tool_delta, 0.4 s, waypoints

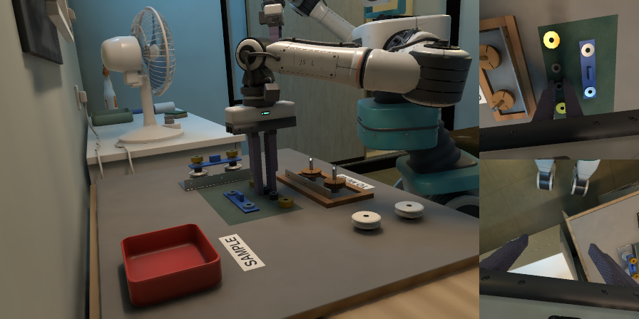R 111 20 1179, 0 100 0, -16 0 -99, 128. L 32 246 738, 0 100 0, -93 0 -36, 17. Base. Camera 273, -2 24 97, 100 8 0

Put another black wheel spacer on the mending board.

R500500500 L500500499500500500537 B500500500
